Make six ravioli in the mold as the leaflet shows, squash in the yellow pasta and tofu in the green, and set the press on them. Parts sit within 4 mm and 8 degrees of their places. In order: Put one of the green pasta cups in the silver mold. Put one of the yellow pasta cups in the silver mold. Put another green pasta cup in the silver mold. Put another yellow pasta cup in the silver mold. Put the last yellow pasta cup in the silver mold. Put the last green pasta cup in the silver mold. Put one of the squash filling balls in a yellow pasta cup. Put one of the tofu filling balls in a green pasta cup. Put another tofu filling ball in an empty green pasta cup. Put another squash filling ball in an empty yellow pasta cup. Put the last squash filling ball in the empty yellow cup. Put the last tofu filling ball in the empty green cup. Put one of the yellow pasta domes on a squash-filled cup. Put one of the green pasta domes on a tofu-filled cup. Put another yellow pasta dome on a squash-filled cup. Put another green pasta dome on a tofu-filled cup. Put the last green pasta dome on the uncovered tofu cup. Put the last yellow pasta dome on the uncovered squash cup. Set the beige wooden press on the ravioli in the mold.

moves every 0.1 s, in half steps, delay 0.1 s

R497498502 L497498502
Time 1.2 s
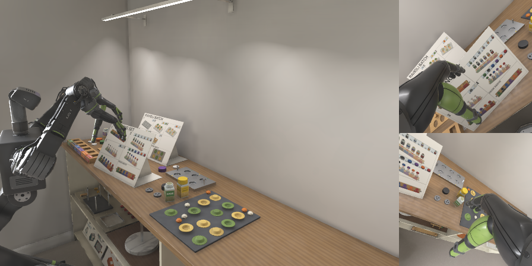C515 R405587525500600499586501551096t515488623i521606624m504606625r487607622l472604602e369591459 L378588611500600500414500449096t515512623i521394624m504394625r487393622l472396602e307562654

B500497502
B501491507
R499498498 B502482514
B503473521
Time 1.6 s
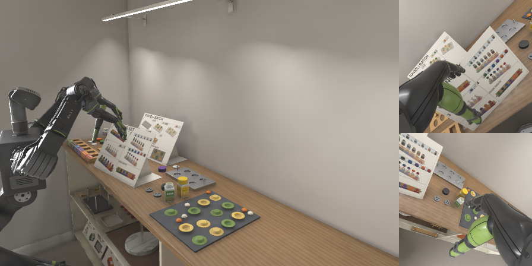C515 R407587526500600499585501553096t515488623i521606624m504606625r487607622l472604602e373591458 L379588611500600500415500447096t515512623i521394624m504394625r487393622l472396602e307562651

B503464527
B504457532
B506451537
B507447540
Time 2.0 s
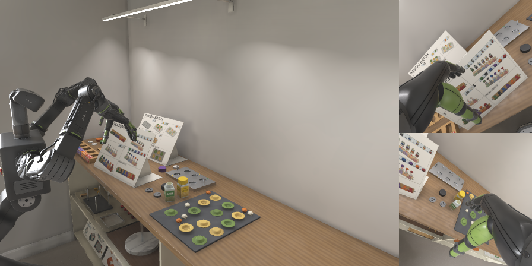C515 R421587522500600499580501560096t515488623i521606624m504606625r487607622l472604602e393591452 L385588605500600500421500439096t515512623i521394624m504394625r487393622l472396602e309562638

L501500502 B507444543
B507442544
B507442544
B506444542
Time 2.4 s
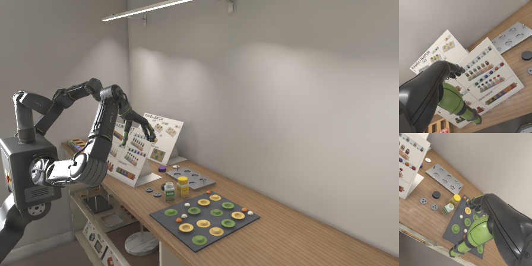C515 R441587520500600499571501570096t515488623i521606624m504606625r487607622l472604602e422591448 L394588598500600500429500429096t515512623i521394624m504394625r487393622l472396602e315562621

B506447540
B506452537
B505458532
B504464527
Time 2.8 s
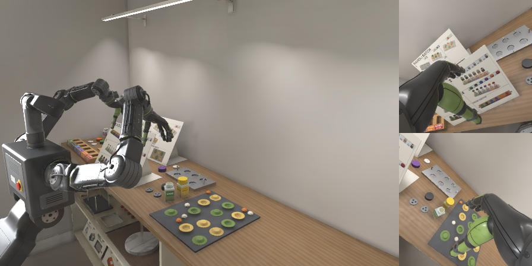C515 R459588522500600499562501578096t515488623i521606624m504606625r487607622l472604602e446590447 L403588593500600500438500421096t515512623i521394624m504394625r487393622l472396602e320562608

B503472521
B502482515
B500491508
hold
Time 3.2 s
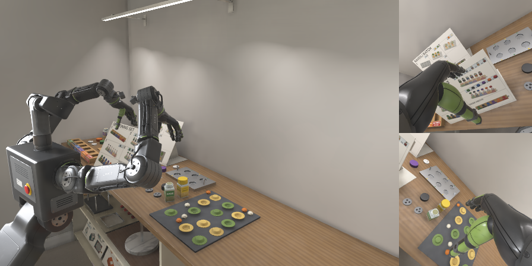C515 R464588523500600499559501581096t515488623i521606624m504606625r487607622l472604602e457590448 L406589592500600500441500419096t515512623i521394624m504394625r487393622l472396602e323562603

hold
hold
hold
R503500498
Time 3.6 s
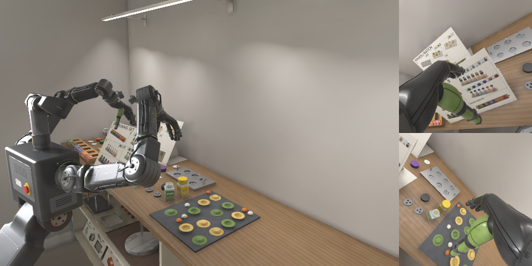C515 R464587523500600499559501581096t515488623i521606624m504606625r487607622l472604602e457591448 L405588592500600500441500419096t515512623i521394624m504394625r487393622l472396602e323562602

hold
Ri501500500r500489501l500498501 L494498502
Ri502500500m501500500r500458494l502476507
Ri502500500m502500500r502437467l506446496
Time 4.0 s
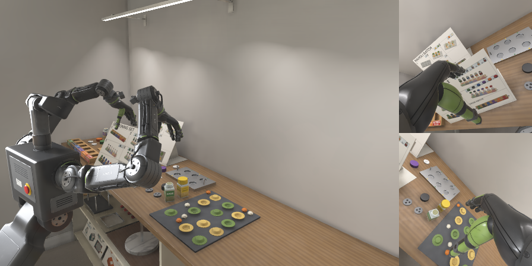C515 R464587523500600499559501581096t515488623i522605624m504606625r487577620l473589608e457591448 L405588592500600500441500419096t515512623i521394624m504394625r487393622l472396602e323562602

Rm502500500r503449447l507439468
R497498499r502476456l505461455
Rl501489465
Rr500500496l500501484
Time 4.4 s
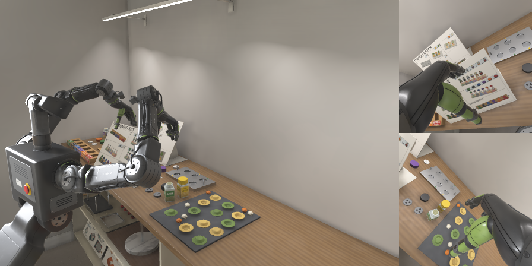C515 R464587523500600499559501581096t515488623i523606624m506606625r490539571l478538566e457591448 L405588592500600500441500419096t515512623i521394624m504394625r487393622l472396602e323562602

Rr500500498l500501494
Rr500501496l501500497
R501502502
R506510506501502502500r500500498
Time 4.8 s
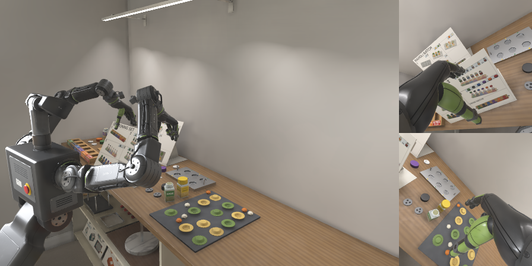C515 R464588523500600499559501581096t515488623i523606624m506606625r490540567l479539560e457591448 L405588592500600500441500419096t515512623i521394624m504394625r487393622l472396602e323562602

R513518509502504503500r500500499
R519526511502504503500e509524503
R524534515502506503500e512530504
R529542515502508503500e509532499
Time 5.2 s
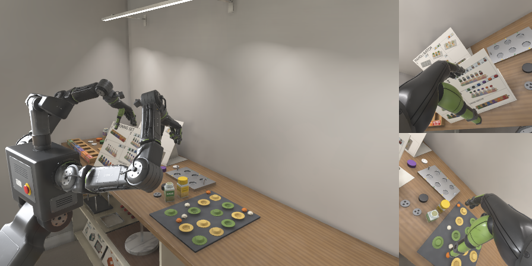C515 R468594526497600501562501579096t515488623i523606624m506606625r490540566l479539560e459595448 L405588592500600500441500419096t515512623i521394624m504394625r487393622l472396602e323562602

R533546514505510504500e507534496
R535552511505512504500e506540494
R538558507502514503500e503540491
R539562501502514503500e500540486 L497498499
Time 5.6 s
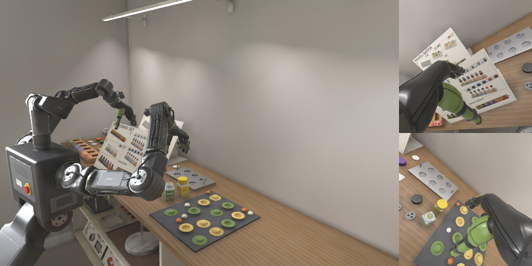C515 R476606529494600503568502573096t515488623i523606624m506606625r490540566l479539560e460603447 L405589592500600500441500419096t515512623i521394624m504394625r487393622l472396602e323562602

R538562497501516502500e497538481
R538564490500518500500e493534478
R536560486499516498500e491530475
R535556480498516497500
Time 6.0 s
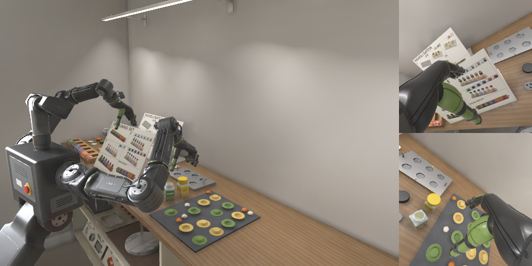C515 R485620527493600504576502565096t515488623i523606624m506606625r490540566l479539560e458610443 L406589592500600500441500419096t515512623i521394624m504394625r487393622l472396602e323562602

R533552477498516497500
R529548474497514495500
R524542475496512493500
R520534475496512493500
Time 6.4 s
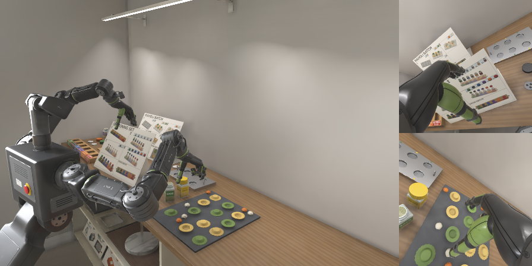C515 R493632521497600502583501555096t515488623i523606624m506606625r490540566l479539560e456614438 L405588592500600500441500419096t515512623i521394624m504394625r487393622l472396602e323562602

R516528478497510495500e486504483
R514522481497508495500e486496483 Le502496499
R510514486497506495500
R505510490
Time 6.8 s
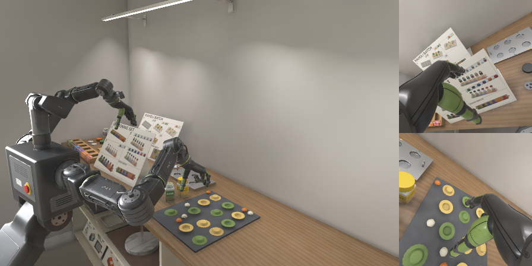C515 R496637517500600500586500551096t515488623i523606624m506606625r490540566l479539560e453614435 L405589592500600500441500419096t515512623i521394624m504394625r487393622l472396602e323561602

R501500494
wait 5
R496496500
hold
R496496500
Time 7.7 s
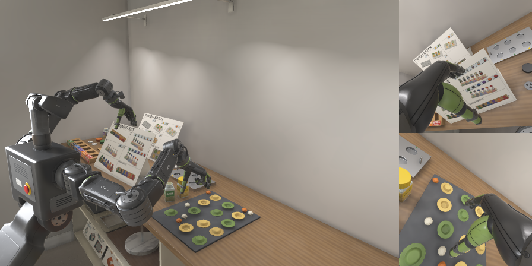C515 R496637517500600500586500551096t515488623i523606624m506606625r490540566l479539560e453614434 L405588592500600500441500419096t515512623i521394624m504394625r487393622l472396602e323561602

hold
hold
R498512501t500510501i500486501m500489500
R498532501t500512501i500485501m500488500
R497560502t500513501i501487500m500488500
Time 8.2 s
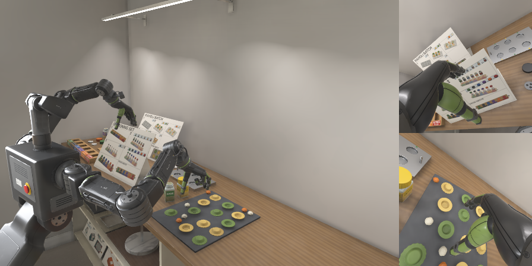C515 R496642517500600500586500551081t515498624i523592625m506596625r490540566l479539560e452614434 L405588592500600500441500419096t515512623i521394624m504394625r487393622l472396602e323561602

R497576502500498500500t500512500i501496500m500488500
R497568502t500506500i500495500m500495500
R498546501t500505500m500495500
R497522502t500503500i500498500l500500499
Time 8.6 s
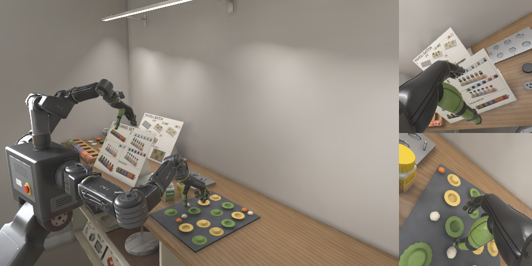C515 R496655518500600500586500551067t515506624i524587625m506588625r490540566l479539560e450614432 L405588592500600500441500419096t515512623i521394624m504394625r487393622l472396602e323561602

Rt500512500i500496500m500494499r500501498l500500498
Rt500503500i500498500m500498500r500501500l500500499
Rt500499500i500499500l500500501
R500498500t500493500i500503500m500503500r500500501l500500501
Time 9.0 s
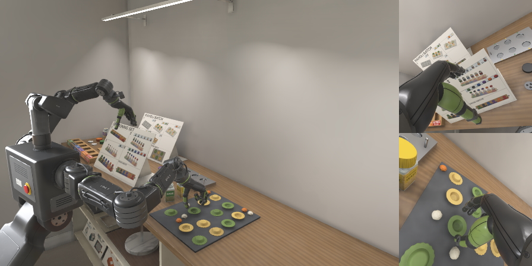C515 R496656518500600500586500551058t515511624i524584625m506585625r490541566l479539559e450614431 L405588592500600500441500419096t515512623i521394624m504394625r487393622l472396602e323561602

R500512500
R499524498500498500500
R499526498t500499500
R499522498t500506500i500494500m500494500
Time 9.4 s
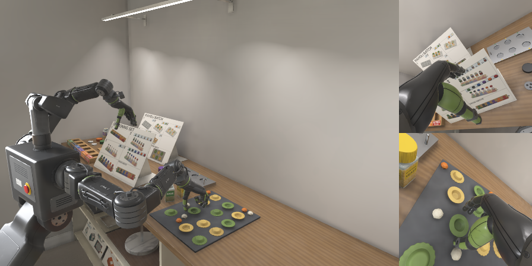C515 R496660517500600500585500552065t515507625i524587625m506587625r490540566l478539560e450614431 L405588592500600500441500419096t515512623i521394624m504394625r487393622l472396602e323561602

R497514499t500512500i500488500m500488500
Ri500488500m500488500
R498500501t500510500i500488500m500488500
Rt500501500i500500499m500501500r500500499
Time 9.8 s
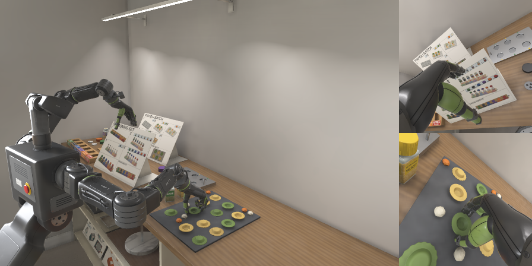C515 R496663517500600500585500552049t515513625i524577626m506577626r490540566l478539560e450614431 L405588592500600500441500419096t515512623i521394624m504394625r487393622l472396602e323561602

Rr500500498l501500498
R497496499i499502499r500500497
R497484499t501504499i499499500m500499499
R498468501m500498500l500501499
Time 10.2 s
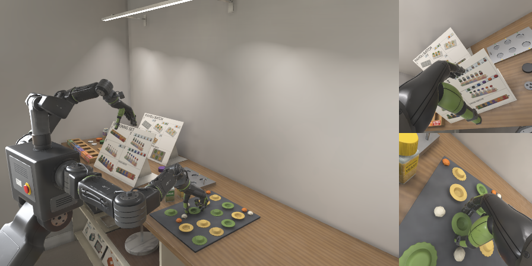C515 R496661517500600500585500552051t515513624i523579625m506579625r490540563l479539558e450614431 L405588592500600500441500419096t515512623i521394624m504394625r487393622l472396602e323561602

R500444507l500501499
R502428522t500503500i500498500
R513442553
R524466585501500502500r500500499
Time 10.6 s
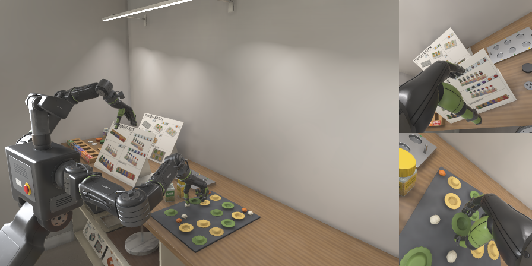C515 R498650523500600500585500552051t515513624i523579625m506579625r490540563l479540557e455614437 L405588592500600500441500419096t515512623i521394624m504394625r487393622l472396602e323561602

R528486603
R526494607
R522496607
R516496606
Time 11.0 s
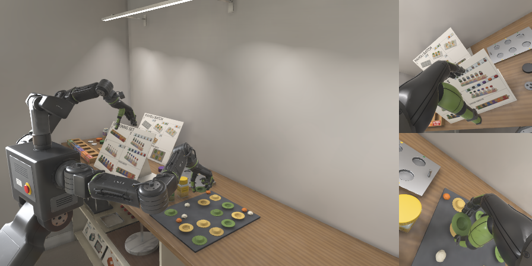C515 R504648549499600500585501552051t515513624i524579625m506579625r490540562l479540557e465615458 L406589592500600500441500419096t515512623i521394624m504394625r487393622l472396602e323561602

R512498607
R510498608
R507498607
R503498608
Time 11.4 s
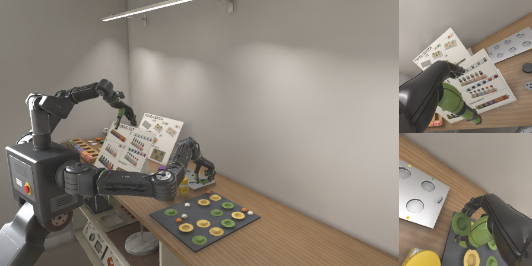C515 R506648569499600500585501552051t515513624i524579625m506579625r490540562l479540557e469615482 L405588592500600500441500419096t515512623i521394624m504394625r487393622l472396602e323561602

R500498607502502499500
R496500608
R493516600
R493532588e475504587
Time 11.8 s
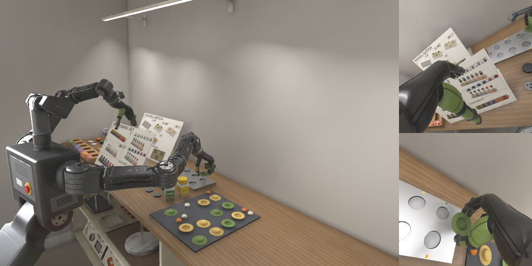C515 R506649592499600500586501551051t515513624i524579625m506579625r490540562l479540557e466615505 L405588592500600500441500419096t515512623i521394624m504394625r487393622l472396602e323561602

R496542553e483508551
R497540521
R499526503
hold
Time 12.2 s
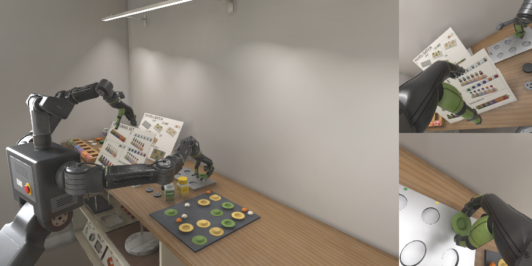C515 R505658600499600500586500551051t515513624i524579625m506579625r490540562l479540557e464617512 L405588592500600500441500419096t515512623i521394624m504394625r487393622l472396602e323561602

hold
hold
R498502497
R498508497499500498500
